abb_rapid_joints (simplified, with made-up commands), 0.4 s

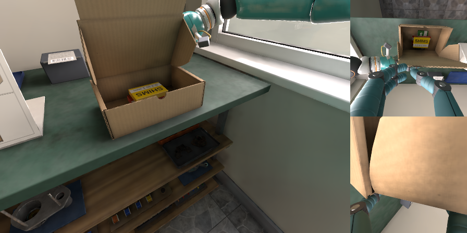R joints 60 48 -37 55 124 -72 -104, 604 -189 908, 14 87 -48, -28 49 82, 103, tips 0 -61 146, 12 60 147, -12 60 146. L joints 125 -3 -78 40 89 -88 -18, 509 -208 1078, 35 3 -94, -7 100 1, 6, tips 0 12 145, 12 -11 146, -12 -11 147. Torso joints 471. Base. Head -27 38. Camera 185 -39 1034, 70 -36 -62, -45 -89 0
T_ROB_R: MoveAbsJ [59.9,47.9,-37.2,54.7,124.0,-71.6,-104.3], v10, fine, tool0;
T_ROB_R: g_MoveTo 103.2;
T_ROB_R: Set_thumb [0.0,-60.6,145.8];
T_ROB_R: Set_index [11.5,59.7,146.8];
T_ROB_R: Set_middle [-11.5,59.8,146.5];
T_ROB_L: MoveAbsJ [125.0,-2.8,-77.8,39.7,89.2,-88.1,-17.7], v10, fine, tool0;
T_ROB_L: g_MoveTo 6.3;
T_ROB_L: Set_thumb [0.0,12.4,145.3];
T_ROB_L: Set_index [11.5,-11.0,146.3];
T_ROB_L: Set_middle [-11.5,-11.0,146.6];
Set_torso [470.7];
Set_base [0.0,0.0,0.0];
Set_head [-27.0,38.0];

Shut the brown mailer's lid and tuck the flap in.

T_ROB_R: MoveAbsJ [58.9,48.6,-36.6,56.9,123.7,-71.0,-105.5], v30, fine, tool0;
T_ROB_R: g_MoveTo 104.4;
T_ROB_R: Set_thumb [0.0,-61.1,145.8];
T_ROB_R: Set_index [11.5,60.0,146.8];
T_ROB_R: Set_middle [-11.5,59.8,147.3];
T_ROB_L: MoveAbsJ [126.2,2.4,-86.2,67.1,80.8,-82.4,6.6], v300, fine, tool0;
T_ROB_L: g_MoveTo 7.1;
T_ROB_L: Set_thumb [0.0,12.0,145.7];
T_ROB_L: Set_index [11.5,-12.5,147.2];
T_ROB_L: Set_middle [-11.5,-11.3,146.9];
Set_base [-0.1,0.1,0.0];
